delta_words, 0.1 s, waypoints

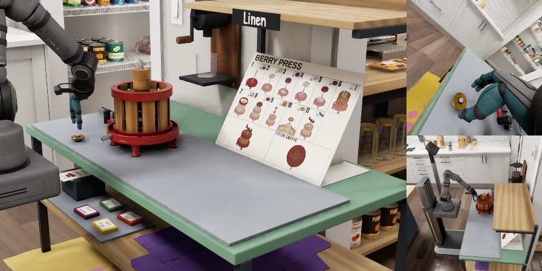R -374 490 1688, 0 100 -1, -36 0 93, 54, tips 13 6 105, 18 73 106, 3 73 105. Base. Camera 558, 0 30 95, 100 0 0

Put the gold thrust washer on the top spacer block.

R left 2 down 6 ccw 1 close 1t500500500m500500500 B500499500
